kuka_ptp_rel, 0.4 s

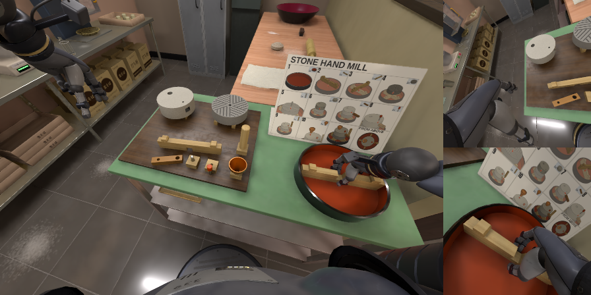R joints 90 109 -109 133 -127 56 -124, 339 -440 30, -12 6 -99, 93 -33 -14, 33, tips 16 23 124, 24 71 125, 6 71 125, -10 41 58, -21 39 53. L joints 112 58 -87 106 -92 96 -123, 501 271 276, -26 -4 -97, -95 -16 26, 96, tips 15 12 123, 23 -106 124, 6 -106 125, -10 -40 66, -21 -39 60. Torso joints 623. Base. Head -7 52. Camera 125 -9 528, 62 -7 -78, -12 -99 0

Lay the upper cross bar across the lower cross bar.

R: PTP_REL {A1 2.91, A2 1.59, A3 4.11, A4 1.48, A5 5.63, A6 5.02, A7 -3.70}
R: GRIP(34.6)
R: SET_thumb({thumb_x -1.1, thumb_y 0.4, thumb_z 0.0})
R: SET_ring({ring_x 0.1, ring_y -0.5, ring_z 3.1})
R: SET_little({little_x 0.4, little_y 0.2, little_z 2.5})
L: PTP_REL {A1 0.05, A2 0.01, A3 0.03, A4 -0.01, A5 0.04, A6 0.05, A7 -0.01}
